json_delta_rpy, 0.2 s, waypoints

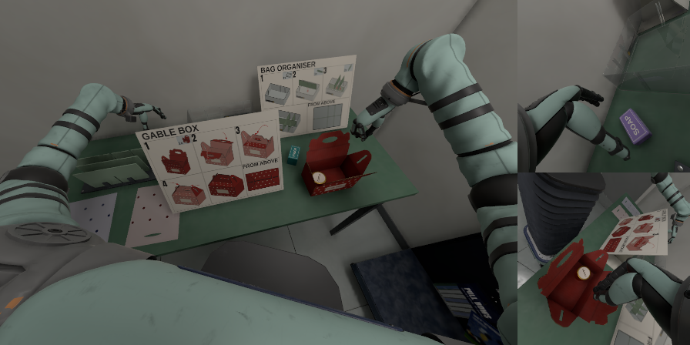R 510 -192 237, 9 -26 -96, -31 91 -28, 0, tips 12 33 105, 18 40 105, 3 41 105. L 516 550 135, 0 0 -100, -99 13 0, 81, tips 12 10 103, 18 -89 104, 3 -89 105. Base. Camera 91 18 609, 52 13 -84, 23 -97 -1

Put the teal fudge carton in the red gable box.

{"right": {"position": {"x": 2.1, "y": 0.3, "z": -1.2}, "thumb": {"thumb_x": 1.0, "thumb_y": 3.9, "thumb_z": -1.1}, "index": {"index_x": 0.0, "index_y": 0.4, "index_z": -0.9}, "middle": {"middle_x": 0.0, "middle_y": 0.1, "middle_z": -0.9}}, "left": {"position": {"x": 1.9, "y": -0.2, "z": -1.6}, "rotation": {"roll": -0.1, "pitch": 0.0, "yaw": 0.0}, "thumb": {"thumb_x": 0.0, "thumb_y": 0.2, "thumb_z": 0.1}, "index": {"index_x": 0.0, "index_y": 0.0, "index_z": 0.2}, "middle": {"middle_x": 0.0, "middle_y": -0.2, "middle_z": 0.0}}, "base": {"forward": -0.5, "left": -0.1, "turn_left": 0.0}}
